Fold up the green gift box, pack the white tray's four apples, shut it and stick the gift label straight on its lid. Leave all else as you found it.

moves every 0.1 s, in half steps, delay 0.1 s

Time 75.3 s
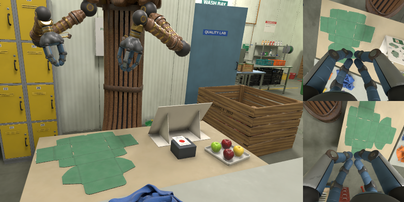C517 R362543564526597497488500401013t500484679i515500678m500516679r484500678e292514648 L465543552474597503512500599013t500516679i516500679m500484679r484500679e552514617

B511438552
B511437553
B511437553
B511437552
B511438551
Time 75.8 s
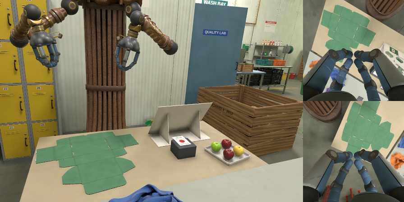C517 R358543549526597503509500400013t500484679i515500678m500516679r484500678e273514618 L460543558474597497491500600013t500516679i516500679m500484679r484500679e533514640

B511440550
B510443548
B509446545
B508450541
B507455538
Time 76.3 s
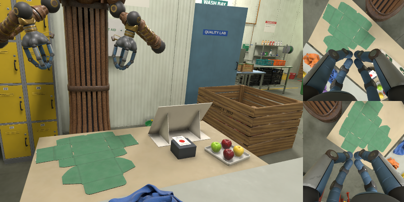C517 R356543534525597508527500404013t500484679i515500678m500516679r484500678e260514586 L455543562475597493473500596013t500516679i516500679m500484679r484500679e512514657

B506460534
B506465530
B505470525
L503500503 B503476519
B502483514
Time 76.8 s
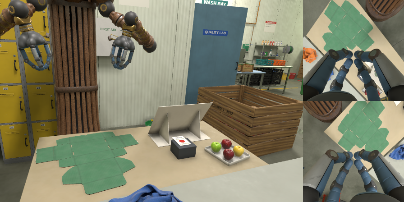C517 R358543525524597511539500408013t500484679i515500678m500516679r484500678e256514563 L452543565476597490461500592013t500516679i516500679m500484679r484500679e496514666

B501490509
hold
hold
hold
hold
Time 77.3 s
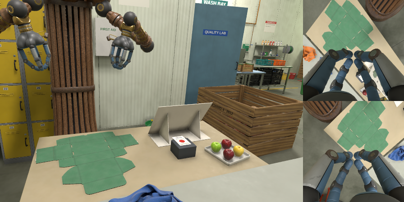C517 R358543523523597511542500409013t500484679i515500678m500516679r484500678e255514558 L452543566477597489458500591013t500516679i516500679m500484679r484500679e493514668

hold
hold
hold
hold
hold
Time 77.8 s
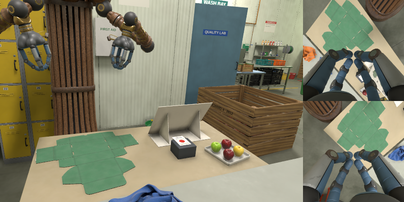C517 R358543523523597511542500409013t500484679i515500678m500516679r484500678e255514559 L452543566477597489458500591013t500516679i516500679m500484679r484500679e493514668

hold
hold
R499502502 L499502502
R499510502e505510496 L499510502e500510494
R499518502e505520494 L499518502e500520494
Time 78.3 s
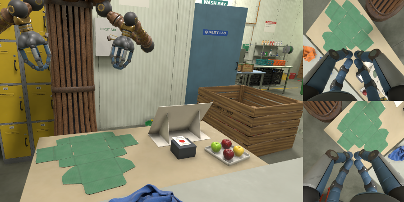C517 R358544523523597511542500409013t500484679i515500678m500516679r484500678e255514559 L452543566476597489458500591013t500516679i516500679m500484679r484500679e493514668

R499526502e505526494 L499526502e500526494
R499532502e503532497 L499532502e500532494
R499540502e503538497 L499540502e498538494
R499544502e504542499 L499544502e499542496
R499550502e504546501 L499550502e497544497
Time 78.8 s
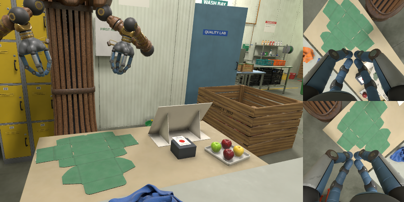C517 R358552523523597511542500409013t500484679i515500678m500516679r484500678e255523559 L452552566477597489458500591013t500516679i516500679m500484679r484500679e492523668

R499546502e504542499 L499546502e499542496
R498540501e503540497 L501542502e499540496
R498538501e505538496 L501538502e498540494
R499536502e505538496 L499536502e500538494
R499536502e505538496 L499536502e500536494
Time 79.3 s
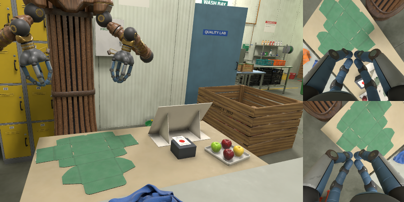C517 R358565523523597511542500409013t500484679i515500678m500516679r484500678e255535559 L452565566476597489458500591013t500516679i516500679m500484679r484500679e492535668

R499540502e503538497 L499540502e499538496
R499538502e503536497 L499538502e501538496
R499536502e505536494 L499536502e500536494
R499538502e505538496 L499538502e501538496
R499538502e505538496 L499538502e501538496
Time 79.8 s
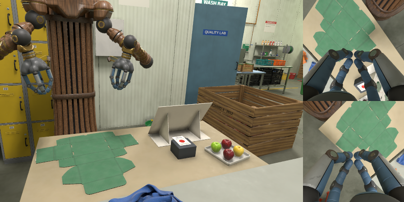C517 R358576523523597511542500409013t500484679i515500678m500516679r484500678e255546559 L452576566477597489458500591013t500516679i516500679m500484679r484500679e492546668

R499536502e505538496 L499536502e500538494
R501538502e503538497 L499538502e498540494
R501540502e503538497 L499538502e499538496
R499536502e503536497 L501536502e501536496
R499534502e503536497 L501536502e501536496
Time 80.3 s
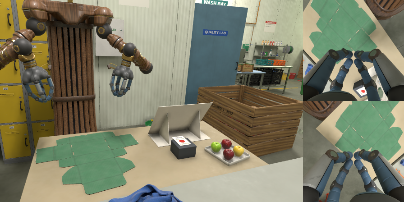C517 R358588523523597511542500409013t500484679i515500678m500516679r484500678e255557559 L452587566476597489458500591013t500516679i516500679m500484679r484500679e492557668

R499538502e503538497 L499538502e501538496
R499540502e503540497 L499540502e501540496
R499540502e503540497 L499540502e501540496
R499538502e503538497 L499538502e500540494
R499540502e503540497 L499538502e498540494
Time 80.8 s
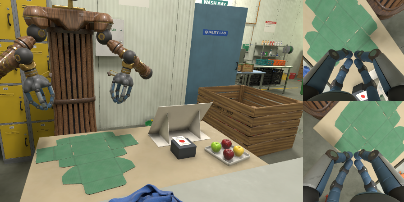C517 R358599523523597511542500409013t500484679i515500678m500516679r484500678e255569559 L452598566476597489458500591013t500516679i516500679m500484679r484500679e492568668

R499540502e506540498 L499540502e499540496
R501538502e506538498 L499540502e499538496
R501534502e505534496 L501534502e501536496
R499534502e503536495 L501534502e500536494
R498538501e503538497 L499538502e500538494
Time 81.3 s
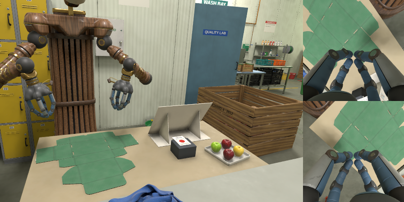C517 R358610523523597511542500409013t500484679i515500678m500516679r484500678e255580559 L452609566477597489458500591013t500516679i516500679m500484679r484500679e492579668

R498536501e503538497 L499536502e501538496
R499530502e505534494 L498530501e502534493
R499522502e504528493 L498522501e504528493
R501514502e505518494 L499514502e502518493
R501508502 L499506502
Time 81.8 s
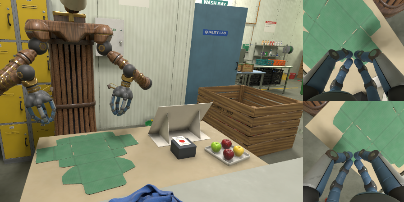C517 R358619523523597511542500409013t500484679i515500678m500516679r484500678e255590558 L452619566477597489458500591013t500516679i516500679m500484679r484500679e493589668

L499502502
hold
hold
R498504507501500498500e496500501 L498506507499500502500
R493534533505500490500e466512525 L491534532495500510500e504512551
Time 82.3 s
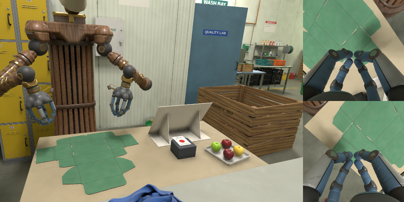C517 R358620523523597511542500409013t500484679i515500678m500516679r484500678e255591558 L452620566477597489458500591013t500516679i516500679m500484679r484500679e493590668

R489564562509498481500e450546565 L483564561491498519500e489540597
R486574573510498476500e459574595 L478574575490498524500e458572612
R486572573510500476500e473580606 L477574571488500524500e436580608
R489572568510500478500e481574608 L480574566490500522500e432570601
R489572564510498478500e479556598 L479574563492498521500e451540598
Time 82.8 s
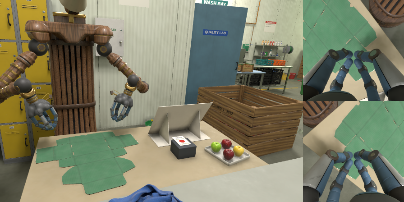C517 R356636538539590518542500409013t500484679i515500678m500516679r484500678e245605578 L447635580461590481457501590013t500516679i516500679m500484679r484500679e484604693

R492572552510498483500e468524570 L482570551493498519500e468518582
R494568537507498488500e475512549 L488568539496500514500e467518558
R494562521e491514534 L494564523
R496556509502500499500e504514520 L496556509
R499544502 L501544504500500500500
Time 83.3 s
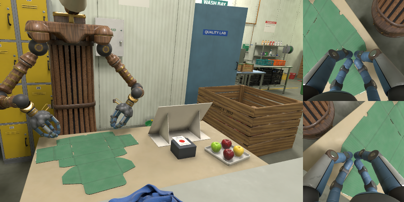C517 R355655550552582524544499410013t500484679i515500678m500516679r484500678e239614598 L442655592448582475456500590013t500516679i516500679m500484679r484500679e472613713

R498532501500500500500 L501532502
R498522501 L501524502
R499518502 L499518502
R499510502 L499510502
Rr498500501
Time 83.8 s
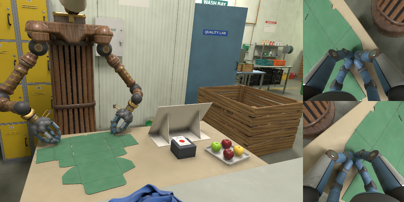C517 R355664550552582525544500410013t500484679i515500678m500516679r486500678e240616601 L442664592448582475456500590013t500516679i516500679m500484679r486500678e469615714

Rr497500502
Rr496500503 Lr495501503
R501502502r495500503
R503500503 L496500499r494501504
R507498504r494500503 L491496496r493501504
R512498505r493500503 L486496494
R515498508 L484500494r493500503
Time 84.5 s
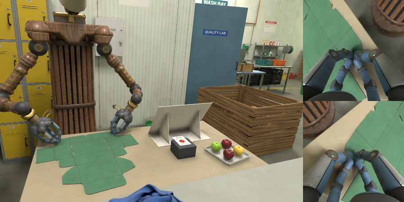C517 R355664551552582525543500410013t500484679i515500678m500516679r486500678e240616601 L442664592448582475456500590013t500516679i516500679m500484679r486500678e469615713

R513496509501500498500r494501503 L486496496499500502500
R510492507504498493500 L489494497498500507500
R508488506506498486500 L491490498494500514500
R506484505509500481500r501502500 L494484500491500519500r500499500
R504478505510500478500r505502499 L494476500489500520500r504499499
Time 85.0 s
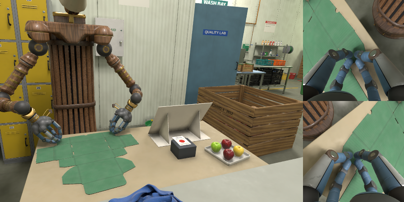C517 R357662551555579527544500410013t500484679i515500678m500516679r477499682e241617601 L440662591445579473456500590013t500516679i516500679m500484679r477501682e468616713

R506472505509500481500r509501497 L491470498491502519500r508499497
R513468509506500486500r513501495 L484468496494502514500r512500495
R523466514r516501493 L474466491r515500494
R533466520r519501492 L465468487r517500493
R540470524501498498500r520501491 L458472483499502502500r518500493
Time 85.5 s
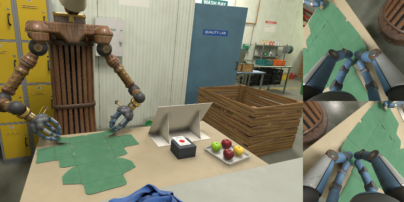C517 R358654551563571530543500410013t500484679i515500678m500516679r472500684e241618604 L439654591437571469456500590013t500516679i516500679m500484679r473500683e467617714

R523490514500498500500r511501495 L476490490500500500500r510500496
R486510496501500502500r502500500 L512510507501500498500r501501500
R462526484500502500500r495500503 L535524519r495500502
R455536482r493499504 L540536524r493500503
R469530488r493499503 L528530519r493500503
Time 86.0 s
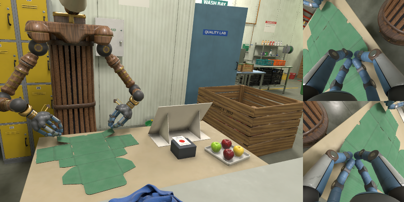C517 R358653551562572530544500410013t500484679i515500678m500516679r491501675e241618603 L439653591438572470456500590013t500516679i516500679m500484679r491500675e467616714

R488512495
L501502502r498500501
hold
hold
hold
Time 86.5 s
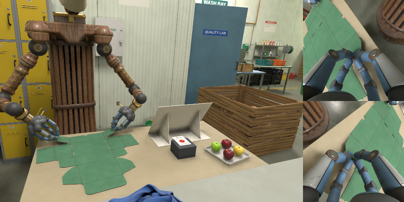C517 R354657550563572530543500410013t500484679i515500678m500516679r484500678e240618605 L443657593437572470456500590013t500516679i516500679m500484679r484500678e467616716

hold
R496498501
hold
hold
R502506501 L498506499
R508510500500498500500 L493512496
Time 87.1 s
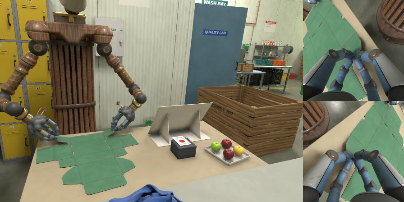C517 R354657550563572530543500410013t500484679i515500678m500516679r484500678e240617605 L443657593437572470456500590013t500516679i516500679m500484679r484500678e467616716

R516510504 L483512492
R520504511 L478504490500498500500
R518484513503500495500 L479484492497498505500
R521466515505500488500e506502500 L477464492495500510500
R530464518r501500501 L467460487495500510500
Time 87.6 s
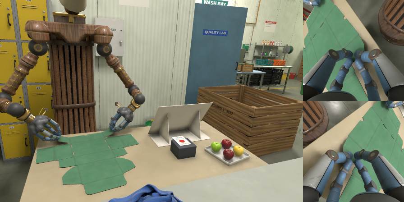C517 R357656551564570531544500410013t500484679i515500678m500516679r484500678e242618604 L440657591436570469456500590013t500516679i516500679m500484679r482500679e465618715

R535466519502500493500 L460464483496500507500r501500501
R542472523501500498500r498500502 L455470480499502502500
R550480527 L452478479e505502476
R554486528499498502500 L447486476501500496500t500501500r499500502
R554496528496500507500r496500503 L445496475504500493500
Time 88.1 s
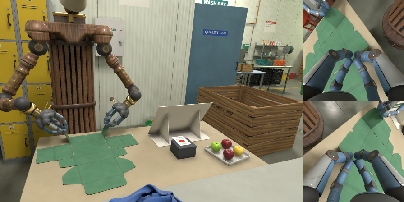C517 R367647555565569532544500410013t500484679i515500678m501516679r486500677e245619602 L430647586435569468456500590012t500516679i516500679m501484679r486500677e465618711

R552504529495500510500m498500501r496500503 L445504475505500490500m498500501r498500502
R549512525495500510500m497500501 L450512477505500488500t500502501m497500501
R545520524493500510500 L453520481505502488500
R540526524493500512500r500501501 L455526482505502490500m497499500
R535534519496498509500 L462534484504502493500r504499500
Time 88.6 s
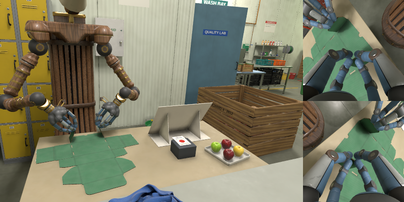C517 R380647562558576528543500410014t500484679i515500678m500517680r482500680e252619595 L417647579442576471455500589014t500517679i516500679m500484679r481500680e467619701

R528540517497498505500 L469540488500502494500r504499499
R517548510m497499499r501500500 L482548495m497500500r504499499
R510548507 L489548497499500498500t500499500r501499499
R502542506m500499499 L494542500m500501500
R499534502m502500500 L497534503m502501500r499500500
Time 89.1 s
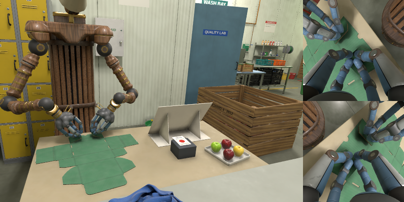C517 R387659565555579528544501410013t500484679i516500678m498516679r484500679e258622595 L410659576445579473456500590014t500517679i516500679m498483679r487499678e463622697

R498520501 L501520502r497501501
R498504501r495500502 L501502502
R493476498r492500504 L506476505r493501503
R484446494r491499504e487486477 L515446510r493501504
R471426488e479478473 L528426517r494501503
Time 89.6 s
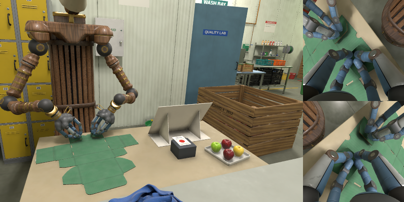C517 R385658564555579527544500410012t500484679i516500678m500516679r484500679e257622596 L412658577445579473456500590013t500516679i516500679m500484679r485500678e463622698

R459420481r496500501 L542420521
R444422473499500502500r501500500 L557422525501500498500r500500499
R440432457497500505500r503500499 L573432520503500495500r502500499
R458454427497498505500 L584454488503502497500e556458477
R481476399499498504500r502500499 L590476453503502497500e557454452
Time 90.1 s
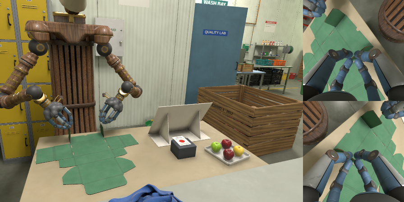C517 R372638555554580525544499410013t500484679i516500678m500516679r482500680e249615589 L427639582447581473456501590013t500516679i516500679m500484679r483500679e472615700

R498492386501502504500 L590492432501498498500e549456440
R506498384501504502500 L586498425500496500500e539462441
R511504388498512501500 L580504424499488498500e527470444
R515508396496522499500 L576508424499478498500e516478449
R521516400496530499500 L567516422498470499500e506488457
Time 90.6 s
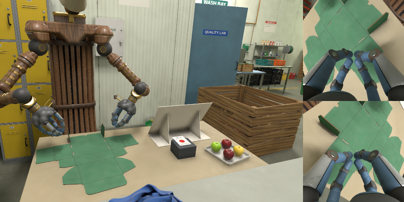C517 R373638523553582523539501408013t500484679i516500678m500516679r483500679e254603570 L452638562449582473451499587013t500516679i516500679m500484679r483500679e485603684

R526522403498538499500 L559522418497462497500e497496461
R531528406498544501500 L555528417497456497500e491502461
R530532412498544501500 L552532422498456499500
R523544435498534499500e530510495 L539544441498466499500
R513558459496524499500e523516506 L522558462498476499500
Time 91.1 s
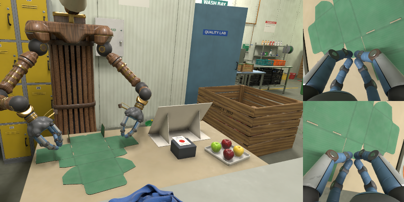C517 R382646495557582503503502400013t500484679i516500678m500516679r483500679e265601563 L469647537463582456423499563013t500516679i516500679m500484679r483500679e484602672

R505564482496514499500e518520513 L510564483498486499500
R501560498e513520515 L502560499
R499538502 L499538504
hold
R497500503
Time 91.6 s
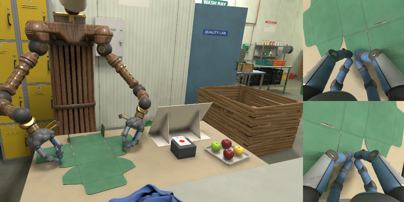C517 R383658492558582498497500400013t500484679i516500678m500516679r483500679e267605566 L471659535466582453419499559013t500516679i516500679m500484679r483500679e480606671

hold
hold
hold
R502512499 L499512502
R502522499500498500500 L497522503500498500500
R500524500 L497524503
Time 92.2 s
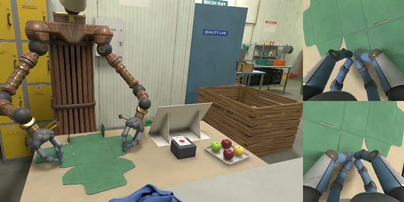C517 R383660492557582498497500400013t500484679i516500678m500516679r483500679e267606567 L471660535466582453419500559013t500516679i516500679m500484679r483500679e480607672

R500518500 L499518502
R503510503 L496508501
R508500506 L491500498
R513498509 L486500494r498500501
R515498510 L484498494r498500501
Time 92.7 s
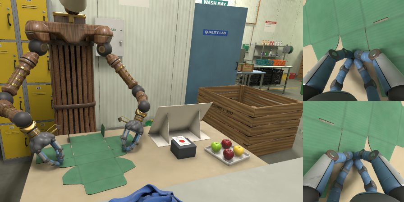C517 R384663492557582498497500400013t500484679i516500678m500516679r484501679e269607567 L469664535466582453418500558013t500516679i516500679m500484679r485500678e478608671

R513496509501500496500 L486496496496500501500
R510492507499500490500r501496500 L491492496493500504500
R509486508499500484500r503495499 L494486500488500510500r502504499e493508512
R507480510500498479500r506494498 L495480504483502513500r504505498
R507474510500498477500r509493496 L493474504481502514500r507506497
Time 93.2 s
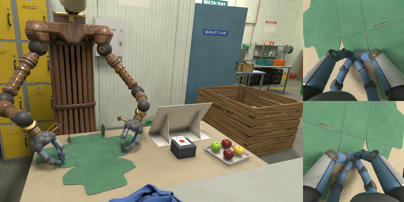C517 R385661493562579498497499400013t500484679i516500678m500516679r477504682e269609569 L469662534465579450418500557013t500516679i516500679m500484679r478496681e477610673

R512470513500500479500r511492495e497512518 L490470501483500513500r510507496
R521468515502500487500r512491494 L482468495490500509500r512508495
R530468518r513491494 L474466491r513509494
R538472522501498498500r509490496 L466470485r511509495
R533480520501500502500r502491500 L471478486500502500500r505509498
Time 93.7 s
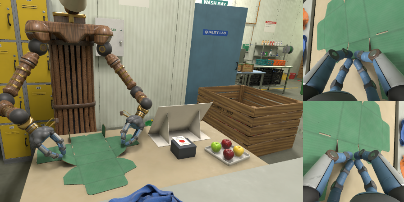C517 R388652494571570498497500400013t500484679i516500678m500516679r489503675e267610573 L467653534459570442418500557013t500516679i516500679m500484679r486497677e475612677

R506494507501500504500r496492503 L494492500504502499500r499508502
R477512492r494498504 L521510515504500499500r495503503e513492500
R459528481r493502504 L540528522r494498503e507496510
R457538481500500500500r493504503 L538538522r494496503
R474524489 L523524514r495497502
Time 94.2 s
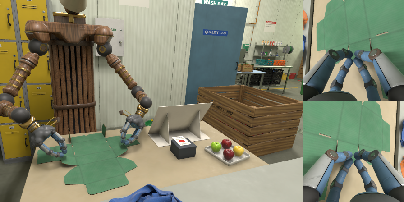C517 R387654494570572498497500400014t500482680i516500678m500516679r488497677e267610572 L469654535460572443418500558014t500517680i516500679m500484679r488503677e476611677

R491508498r498502501 L507506504
hold
L499498502
R501498502
R504504499 L498504499
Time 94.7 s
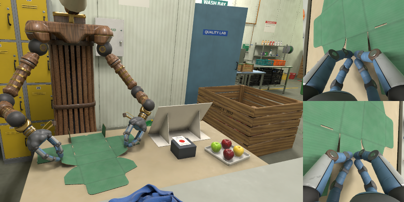C517 R384657492570572498497500400013t500484679i516500678m500516679r484500679e266611573 L473657537460572443419500558013t500516679i516500679m500484679r484500679e476611678

R508510500 L496510493
R516510506 L486512489
R522504510e510496491 L478504490
R518484511498500494500 L479482494495500504500
R522464517501498489500 L473464493492500507500
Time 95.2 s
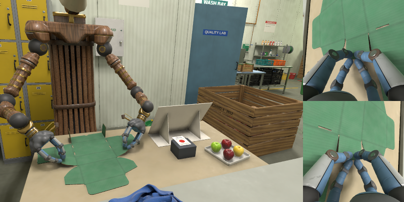C517 R387659493569572498497500400013t500484679i516500678m498516679r483500679e268611572 L471659535460572443418500558013t500516679i516500679m498484679r482500679e475612676

R529462521501498489500 L466462489492500507500r503501500
R535466521500496494500m502500500 L462468484495504504500m502501499r502501500e502496487
R542474523501486498500m501500500r501498500 L456474479499514502500r502502500e518480468
R547480524501474502500r500498500 L451480477502526499500
R552488527500466506500r500499500 L447488474505534496500r500501500
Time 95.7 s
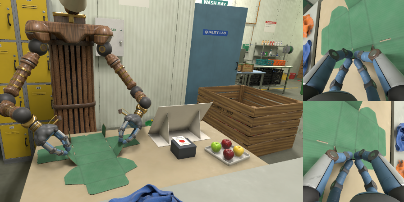C517 R394649496574568501501499400013t500483679i516500678m502516678r484500679e270610571 L464649531456567441420501560013t500516679i516500679m502484678r485500679e475611675

R554496528500462508500m498500501 L442496473507538496500m497500500r499500500
R552504529499462511500r499501500e561446436 L443506477508540493500
R548512528498462513500m497500501 L448514478510538491500m496500501
R541520527496466516500 L451520483511532488500
R537526527496474514500t500503498m499501501 L456526486509526487500t500498499
